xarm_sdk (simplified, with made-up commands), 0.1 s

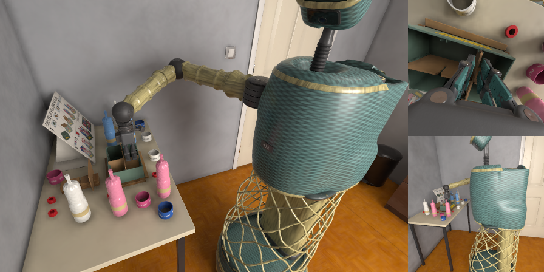R 627 -423 101, 0 1 -100, 9 100 1, 16. Base. Camera 743 433 737, -44 -72 -54, -87 49 5
arm.set_servo_cartesian([627.0, -422.6, 100.7, 179.6, -0.1, 174.6])
arm.set_gripper_position(121)
base.move(0.0, 0.0, 0.0)

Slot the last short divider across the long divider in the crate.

arm.set_servo_cartesian([634.0, -421.3, 136.2, 179.8, 0.6, 171.1])
